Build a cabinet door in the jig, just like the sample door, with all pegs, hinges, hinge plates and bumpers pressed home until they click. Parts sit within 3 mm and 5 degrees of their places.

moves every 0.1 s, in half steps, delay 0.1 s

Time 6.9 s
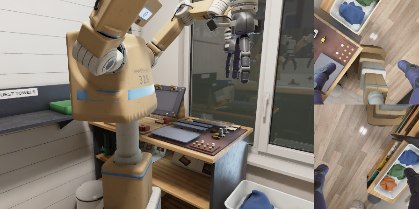C511 R553510386500600500522500598126t500426646i500574647e500441372 L588517483507600495504495400101t500560646i500442647e539443525

L585552582491446492500t500495500i500511500e555554549
L580556585491446494500t500494500i500511500e551558550
L573558589491444494500t500493500i500511500e546558551
L564560593491444496500t500492500i500511500e538558551
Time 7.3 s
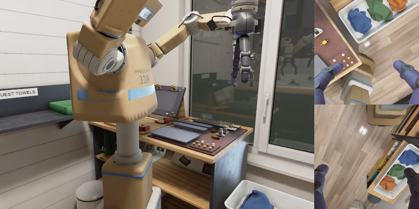C511 R553510386500600500522500598126t500426646i500574647e500441372 L605529500512599492541488409080t500552646i500455647e549454536

L557564598491440496500t500492500i500504500
L549564598491440496500t500492500i500505500
L541566603490438498500t500492500e523566556
L533566603490440500500t500493500
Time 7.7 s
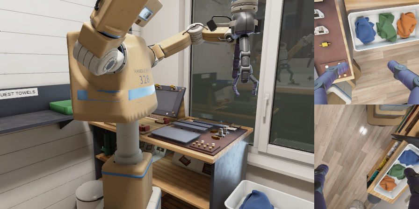C511 R553510386500600500522500598126t500426646i500574647e500441372 L616542520517598492574482435063t500542646i500462647e554466548

L524570607488438499500t500499499i500508499
L516568606488438499500t500491498i500519496
L506566606489438502500t500496499i500505499
L497568610489438504500t500499501i500494501
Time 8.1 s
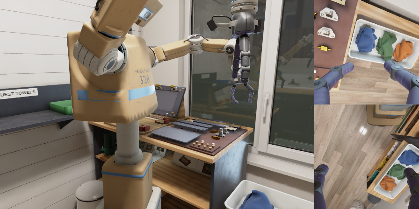C511 R553510387500600500522500598126t500426646i500574647e500441372 L621558542519598491595480476042t500534645i500475645e554478561

L490566606489442502500
L483568609489440502500
L471564606489444504500
L464562603489446506500
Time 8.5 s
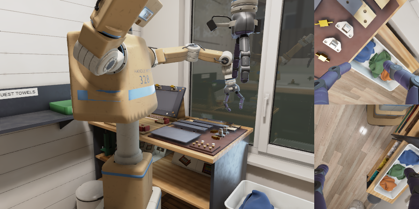C511 R553510387500600500522500598126t500426646i500574647e500441372 L618572565520598491597482518055t500537647i500465647e551488572

L455562603491448506500
L452562602491448506500
L444558600491450506500
L441556594492454509500
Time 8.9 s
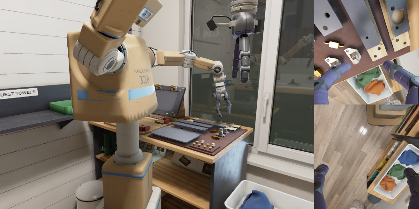C511 R553510387500600500522500598126t500426646i500574647e500441372 L609585586518598491584490553055t500537647i500465647e545496581

L436552589492458509500
L439546575492464509500
L449536557494474507500
L464526535495484505500
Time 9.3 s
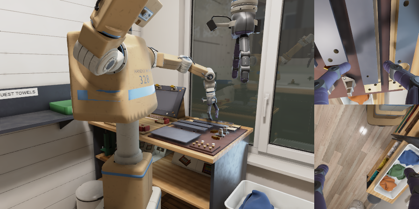C511 R553510387500600500522500598126t500426646i500574647e500441372 L598596602514598489568498573055t500537647i500465647e542504584

L480510516
L491500502500498502500
hold
hold
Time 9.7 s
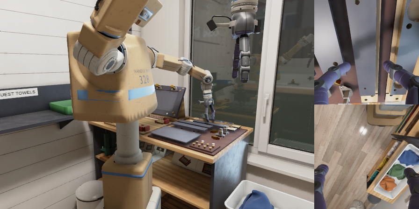C511 R553510387500600500522500598126t500426646i500574647e500441372 L596598605513598488566500575055t500537647i500465647e542506583

L494506499t500499500i500501500
L494518499502498498500t500495499i500507499
L495524497t500499500i500501500
L495522497t500499500
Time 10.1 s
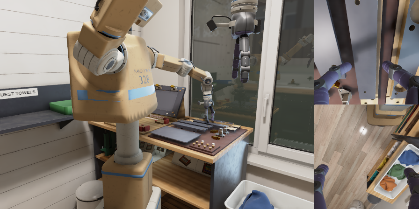C511 R553510387500600500522500598126t500426646i500574647e500441372 L595601605513599489565500576050t500534646i500468646e542508583

L495518497i500498500
L496512499
L497504497
hold
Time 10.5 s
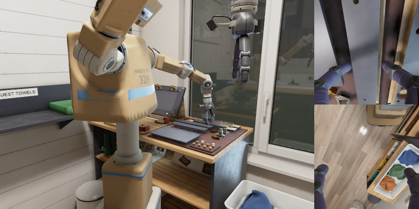C511 R553510387500600500522500598126t500426646i500574647e500441372 L595605605513599489565499576051t500534646i500466646e543512581

hold
Lt500494500i500506500
Li500510500
Lt500494500i500505500
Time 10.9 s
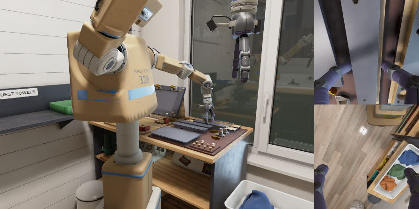C511 R553510387500600500522500598126t500426646i500574647e500441372 L595605605513599489565499576046t500531646i500468647e543512581

Li500501500
Lt500495499i500505499
Lt500490497i500514496
Lt500486495i500522493
hold
Lt500485495i500522493
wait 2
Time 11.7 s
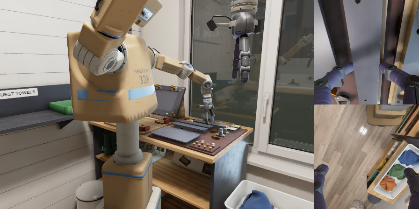C511 R553510387500600500522500598126t500426646i500574647e500441372 L595605605513599489565499576037t500527646i500473646e543512581

hold
L495480497
L493464494
L485450485503498497500
L473442472506498493500
